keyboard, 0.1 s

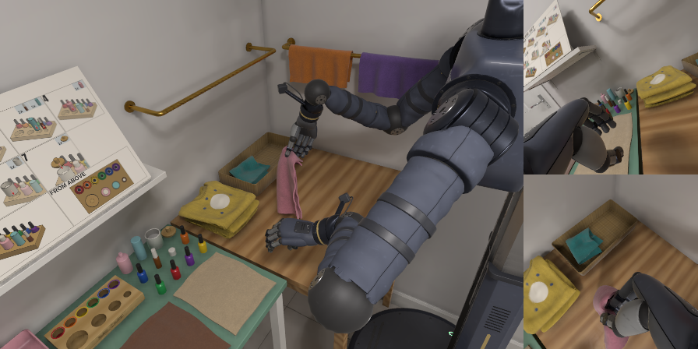R 37 620 986, -47 79 -40, 18 53 83, 0, tips 17 37 125, 17 51 126, 4 46 125, -12 47 122, -28 49 109. L -1 720 696, -36 89 27, 88 42 -21, 32, tips 15 -24 124, 21 -70 126, 4 -70 125, -13 -71 122, -28 -73 109. Base. Camera 858, -5 58 82, 100 8 0

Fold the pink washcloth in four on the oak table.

R> d12 f15 w17 e1 l1
